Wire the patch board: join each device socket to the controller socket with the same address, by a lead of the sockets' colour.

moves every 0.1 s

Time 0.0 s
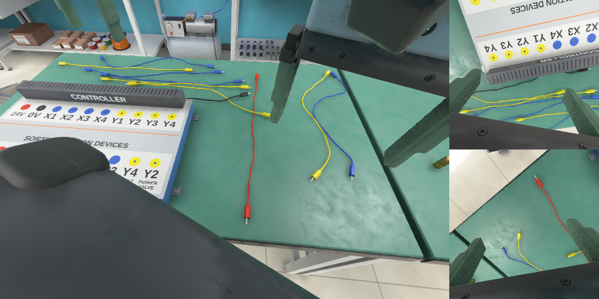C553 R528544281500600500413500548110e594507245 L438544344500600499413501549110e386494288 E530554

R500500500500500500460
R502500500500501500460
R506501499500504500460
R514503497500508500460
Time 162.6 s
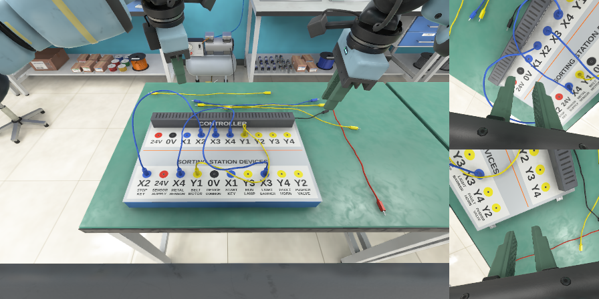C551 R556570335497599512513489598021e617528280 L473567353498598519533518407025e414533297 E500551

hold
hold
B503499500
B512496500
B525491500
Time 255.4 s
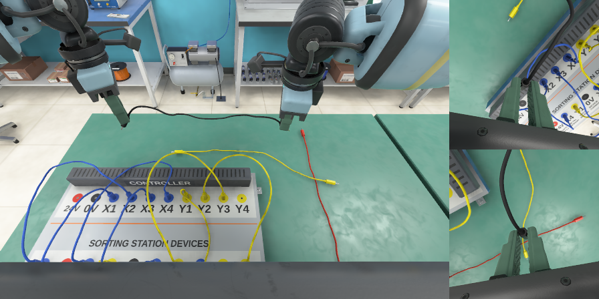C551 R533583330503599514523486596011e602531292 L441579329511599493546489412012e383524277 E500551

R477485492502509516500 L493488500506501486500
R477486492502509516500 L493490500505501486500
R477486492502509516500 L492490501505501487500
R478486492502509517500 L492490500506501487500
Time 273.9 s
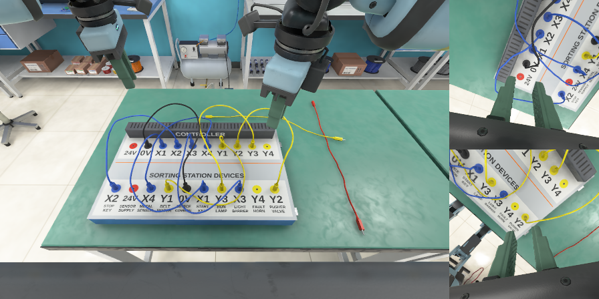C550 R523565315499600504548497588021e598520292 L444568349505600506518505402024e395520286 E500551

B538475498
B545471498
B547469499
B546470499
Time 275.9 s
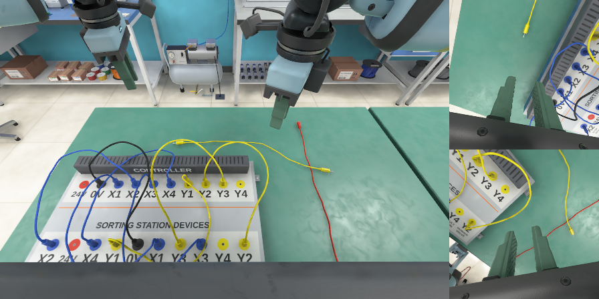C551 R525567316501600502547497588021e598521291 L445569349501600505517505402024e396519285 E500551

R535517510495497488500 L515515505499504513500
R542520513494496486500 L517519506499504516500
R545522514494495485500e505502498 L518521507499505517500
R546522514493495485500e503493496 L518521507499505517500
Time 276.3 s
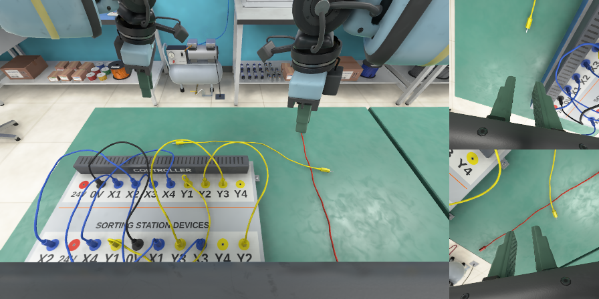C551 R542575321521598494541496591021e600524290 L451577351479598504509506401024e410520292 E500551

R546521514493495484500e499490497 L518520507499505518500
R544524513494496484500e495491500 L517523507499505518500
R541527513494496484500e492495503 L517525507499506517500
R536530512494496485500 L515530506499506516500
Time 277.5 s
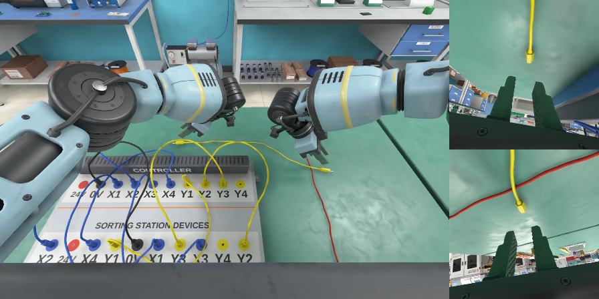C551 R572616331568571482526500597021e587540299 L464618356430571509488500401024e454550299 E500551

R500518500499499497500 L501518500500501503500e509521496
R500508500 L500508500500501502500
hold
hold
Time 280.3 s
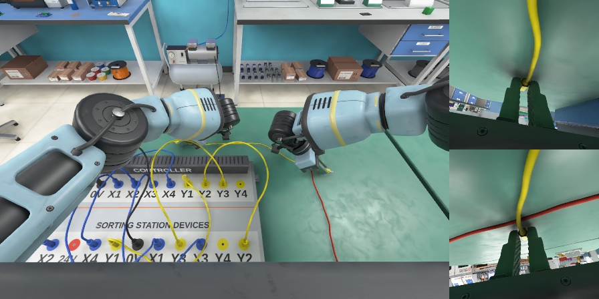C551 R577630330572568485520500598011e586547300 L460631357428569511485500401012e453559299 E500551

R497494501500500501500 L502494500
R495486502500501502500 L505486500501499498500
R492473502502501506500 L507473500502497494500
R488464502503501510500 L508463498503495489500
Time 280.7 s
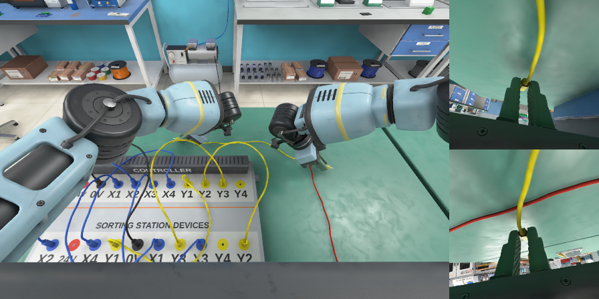C551 R575624330569571485521500598011e589543299 L462625356431571511487502401012e451554300 E500551

R487457503504501514500 L507456497504494486500
R487456503504501515500 L507455496504493484500
R487456503504501516500 L507454496504492483500
R486459503504501516500 L506457495504492483500
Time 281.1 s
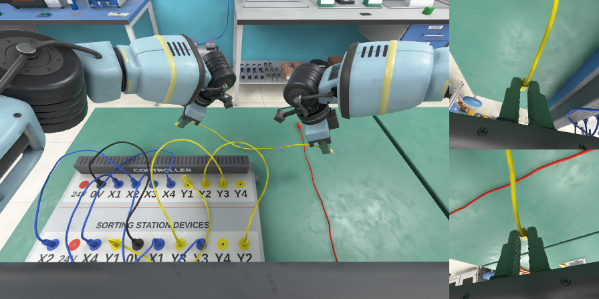C551 R569605332551586490522499597011e599531293 L465605355448585510498511401012e438537301 E500551

R484464503505501516500 L504464493504493483500
R482470504505501516500 L502470491504493483500
R480476504504501516500 L500476489504492483500
R479479504504502516500 L499479488504492483500
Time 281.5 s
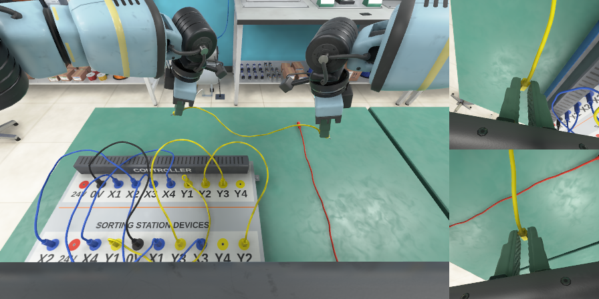C551 R562592333531595495524497597011e606526288 L466593352467594511511516402012e422528298 E500551

R478481505505502517500 L499481486504493482500
R477482505505501517500 L499482486505493482500
R476483504505501516500e506497495 L498484486504492483500
R476484504505501516500 L498484486504492483500e465496484
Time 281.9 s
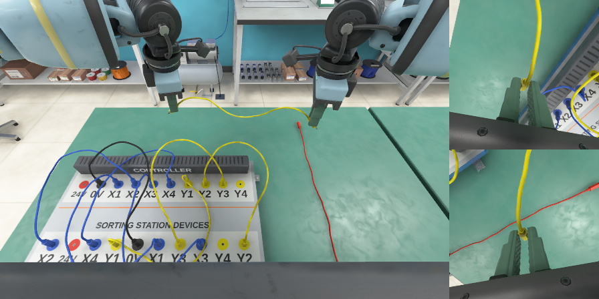C551 R551583335504600502527497596011e609525285 L466583345494598516529517406012e406526292 E500551

R476484505505501517500 L498485485504493483500
R476485505505501516500 L498485485504493483500
R476487505504501516500 L497488485504493483500
R475485505505501517500 L496485485505493483500
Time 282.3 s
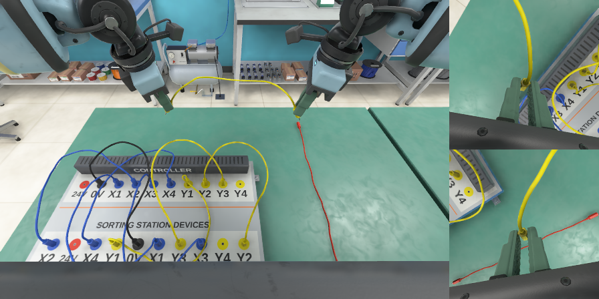C551 R540577337479597509529498596011e612526284 L465577339517596524543515411012e390527284 E500551

R476485504505501517500 L496485485504492483500
R476484504505501516500 L497485485504492483500
R476484505505501516500 L497485485504493483500
R476485505505501516500 L496485485505493483500
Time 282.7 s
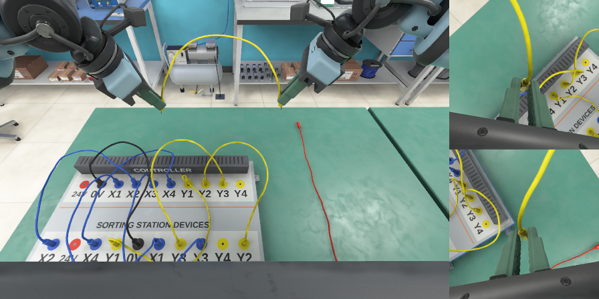C551 R530570339456589516531498595011e615529283 L463571332537587533556508418012e377530274 E500551

R478485504504501516500 L496486486504493484500
R480486503504501515500 L497486487504494485500
R485489503503500511500 L498490491503496489500
R490493502502500506500 L498494495502497493500
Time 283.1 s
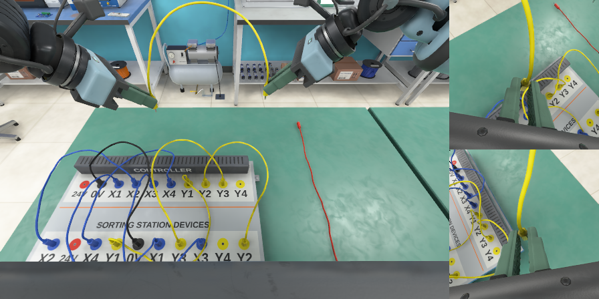C551 R521564340439577521532500595011e616533283 L462565327551575543564500424012e368534264 E500551

R495497502501500503500 L499498498
L500499499500500499500
hold
hold
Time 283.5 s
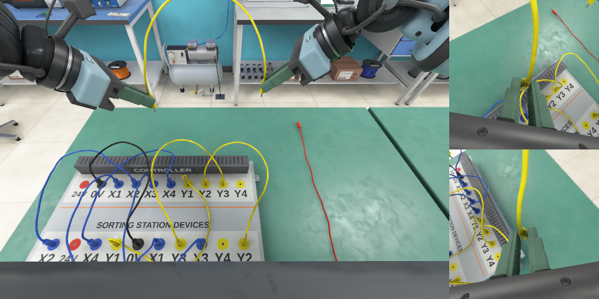C551 R520563341437575522532500595011e616533283 L462564326553573544565498424012e367535262 E500551

hold
hold
hold
hold
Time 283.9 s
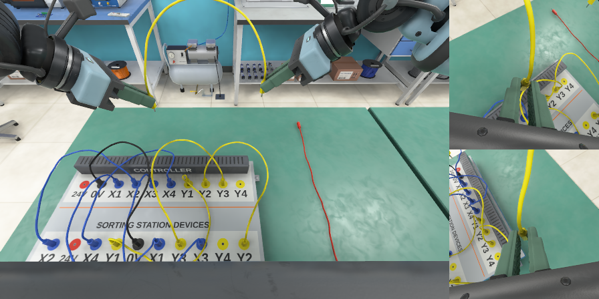C551 R520563341437575522532500595011e616533283 L462564326553573544565498424012e367535262 E500551

hold
hold
hold
B496500500
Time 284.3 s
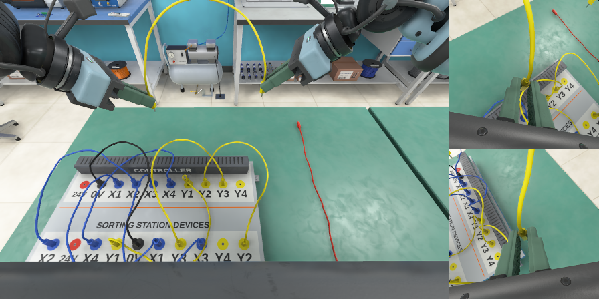C551 R520563341437575521532500595011e616533283 L462564326553573543565498424012e367535262 E500551

B486499500
R500500498 B472498500
B459497500
B448497501
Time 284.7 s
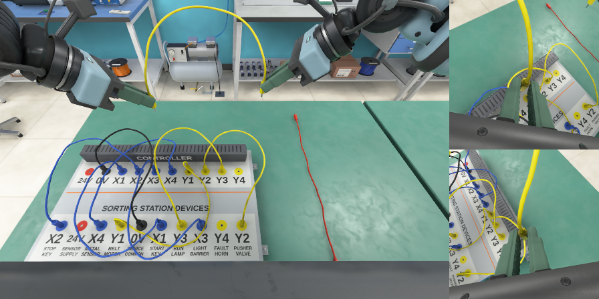C551 R520564341437575521532500595011e616533285 L462564326553573543565498424012e367535265 E500551

L500499497 B442496501
B441496501
R500500500 B443496500
B450497500
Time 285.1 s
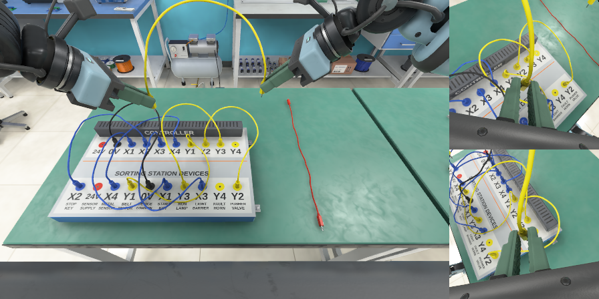C551 R520564341437575522532499595011e616533286 L462564326553573544565498424012e367535265 E500551

B461497500
B474498500
B488499500
hold
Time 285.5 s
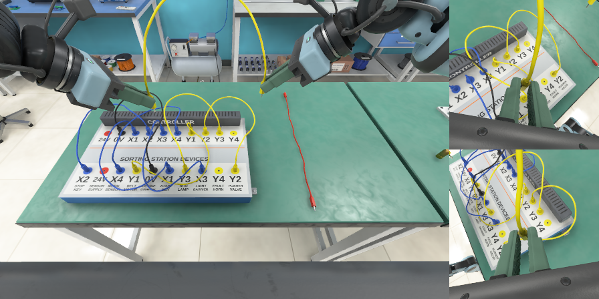C550 R520563341437575522532499595011e616533284 L462564326552573544565498424012e367535263 E500551

hold
hold
hold
hold
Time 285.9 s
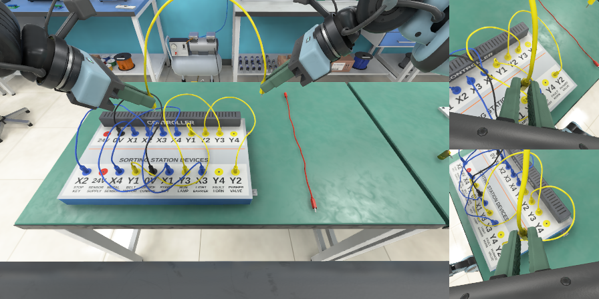C551 R520564341437575521532500595011e616533283 L462564326553573544565498424012e367535262 E500551

hold
hold
hold
hold
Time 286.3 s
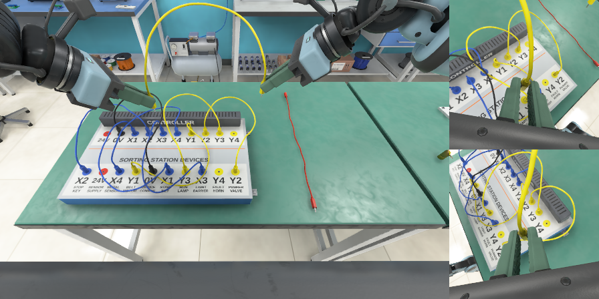C551 R520564341437575521532500595011e616533283 L462564326553573543565498424012e367535262 E500551

hold
hold
hold
hold
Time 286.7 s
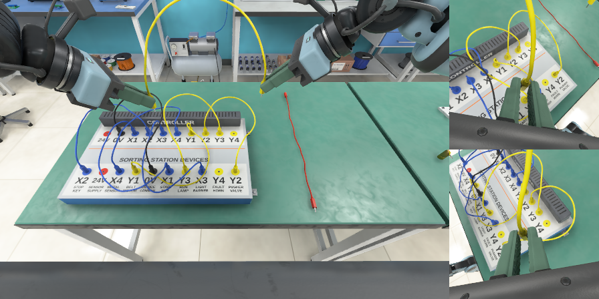C551 R520564341437575521532500595011e616533283 L462564326553573543565498424012e367535262 E500551

hold
hold
R499503502 L506501499
R497507504 L514502498
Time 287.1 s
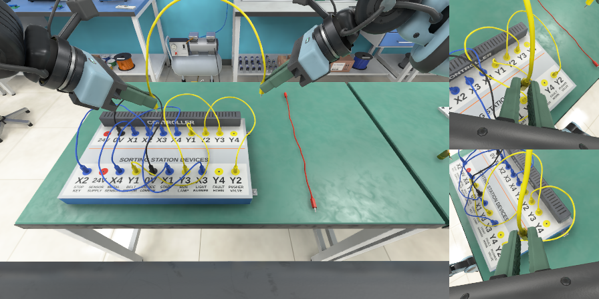C551 R520564341437575522532500595011e616534283 L464565326553573543565498424012e368535263 E500551

R494514509 L527503496
R492520513500500501500 L537504494
R489526516 L543506493501500499500
R488529518 L546509493e529492529
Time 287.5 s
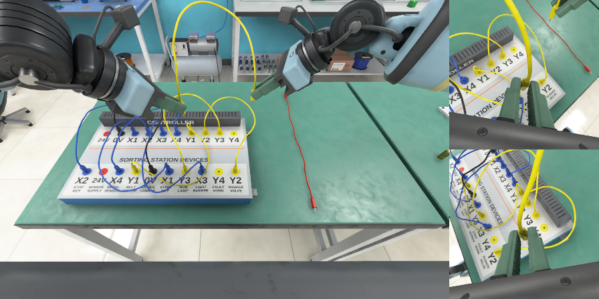C551 R515574347437574521532500595011e612538287 L480567323553573544565498424012e376533273 E500551

R487530519501501501500 L544516493
R488530518 L538523494
R488532517500500501500 L527533495
R489532516500500501500 L514539498
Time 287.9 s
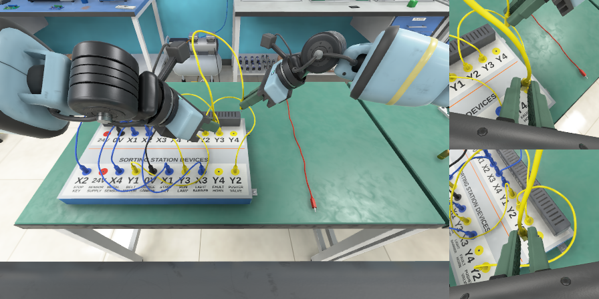C551 R510588355435573521532501595011e605545292 L494578321553573544565498424012e388535284 E500551

R490532515 L505542499e503523506
R491532512 L501543499e503524504
R493532509 L500543500e501526502
R496534506500501501500 L499545500e501529501
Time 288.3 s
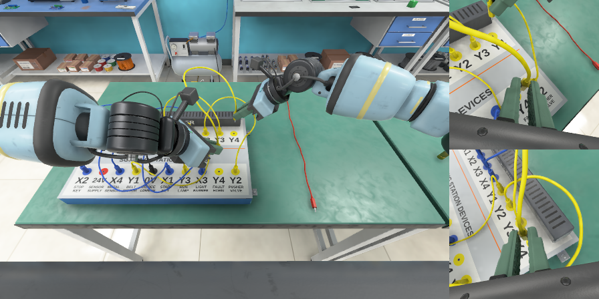C551 R506602360435573522532501595011e599553295 L495598321553572544565498424012e390546287 E500551

R498529504 L499541500e501527500
R500528501500500500500 L499540500e502526500
R500519500 L500529500e502519499
R500512500 L500518500
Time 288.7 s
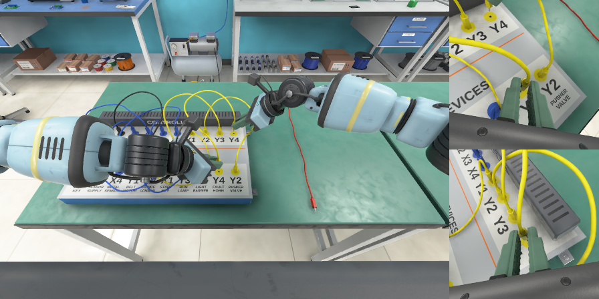C551 R506612360435573522533501595011e597559295 L495612321553572544565498424012e390556286 E500551

R500505500 L500508500
hold
L500500500
hold
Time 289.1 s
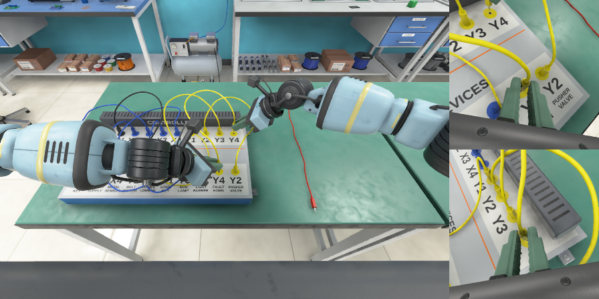C551 R506613360435573522533501594011e597560295 L495614321553572544565498424012e390558286 E500551

hold
hold
hold
hold
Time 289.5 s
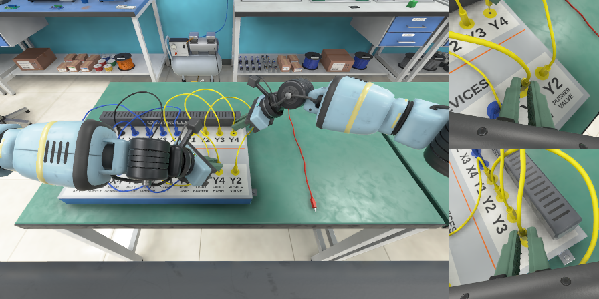C551 R506613360435573522533501594011e597560295 L495614321553572544565498424012e390558286 E500551

hold
hold
hold
R501502501501500499500 L500502499500499501500
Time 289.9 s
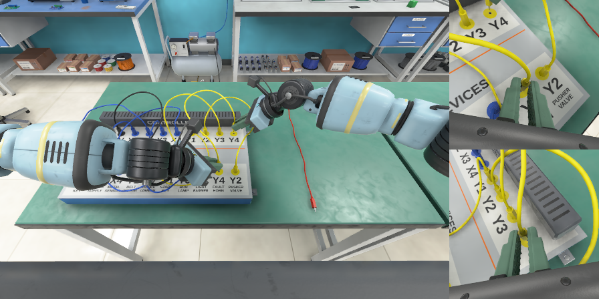C551 R506613360435573522533500594011e597560295 L495614321553572544565498424012e390558286 E500551

R501504501 L500505499500499502500
R500505500 L500506499
R500505500500500499500 L500505500
R500506500 L500506500
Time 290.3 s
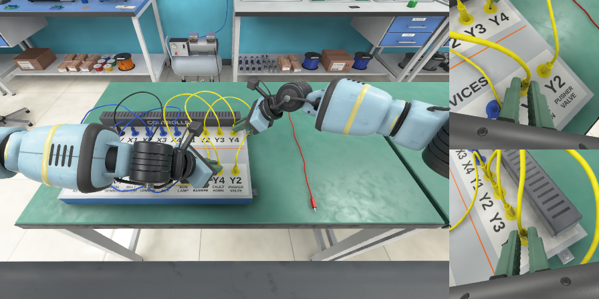C551 R506615361436574523533499595011e596560295 L495616321552573544566499425012e391559287 E500551

R500506500 L500507500500500501500
R500510499499500499500 L499510499
R501514499499500498500 L499513499498500502500
R501518498498500497500 L498516499497500503500
